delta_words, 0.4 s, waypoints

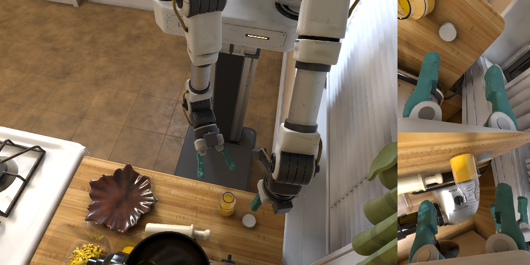R 49 716 343, 26 43 -86, 96 0 29, 72. L 165 659 233, 0 100 0, 99 0 12, 56. Camera 787, 0 84 54, 100 0 0

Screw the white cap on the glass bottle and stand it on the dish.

R right 7 down 13 near 18 tipaway 0 L right 0
